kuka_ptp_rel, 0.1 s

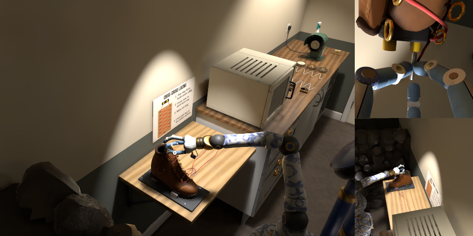R joints 60 33 77 95 -49 2 -52, 720 47 1069, 90 36 -24, -26 89 36, 16, tips 0 -11 145, 8 4 147, -25 14 146. Torso joints 329. Base. Camera 121 1125 2038, 38 -75 -54, -87 -48 5

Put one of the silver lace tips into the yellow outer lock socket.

PTP_REL {A1 0.05, A2 -0.09, A3 -0.11, A4 0.19, A5 0.02, A6 -0.22, A7 0.04}
GRIP(1.3)
